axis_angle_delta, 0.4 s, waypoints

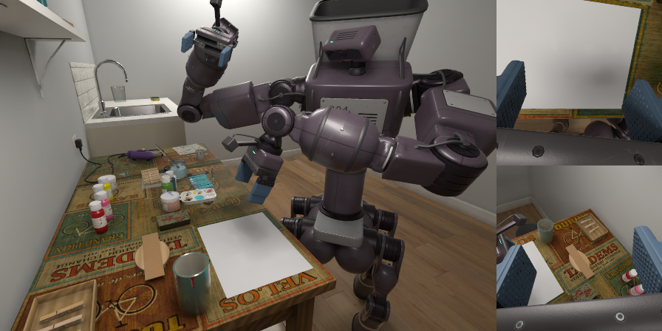R 495 -375 488, 94 10 -33, 22 -91 35, 94. L 607 -207 174, 19 -36 -91, -76 -65 10, 94. Camera 1144 13 450, -86 -36 -35, -38 93 -2

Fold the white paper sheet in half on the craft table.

right position: 0.0 0.0 0.0; rotation: 0.06 -0.39 0.92 0.1
left position: 1.1 -1.3 -0.9; rotation: 0.38 -0.67 0.64 7.6
